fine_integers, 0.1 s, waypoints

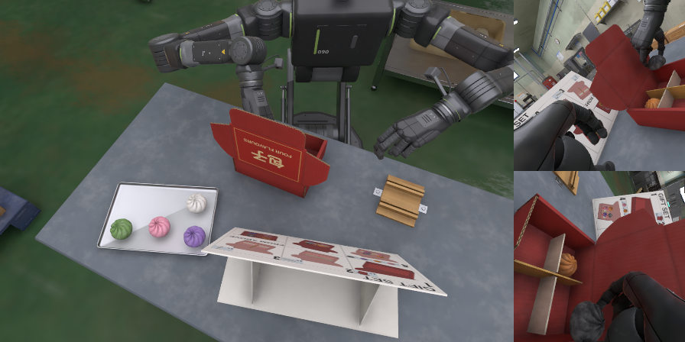R 476 -256 122, 25 -35 -90, 81 59 0, 28, tips 15 17 124, 15 73 125, 6 45 62, -11 43 56, -22 42 51. L 547 78 162, 19 -37 -91, -40 82 -42, 31, tips 15 -24 124, 23 -69 125, 6 -70 125, -10 -40 66, -22 -39 59. Base. Camera 1025 -185 857, -52 -6 -85, -4 100 -5
47560,-25586,12247,12303,24333,-2883,2755,1482,1653,12435,1549,7335,12541,624,4482,6240,-1055,4252,5575,-2214,4217,5127,54664,7752,16178,-6749,28988,-6330,3057,1480,-2390,12441,2333,-6939,12526,614,-6954,12511,-1001,-4017,6621,-2160,-3882,5948,0,0,0

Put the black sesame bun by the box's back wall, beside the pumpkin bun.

49136,-23721,11087,12393,24269,-2852,1231,1567,2848,12322,1670,6120,12326,625,4485,6232,-1076,4279,5540,-2135,4107,5252,54574,7721,16256,-6741,28978,-6338,3058,1485,-2379,12408,2309,-7003,12568,611,-6960,12508,-1007,-4023,6626,-2134,-3875,5948,9,-12,2
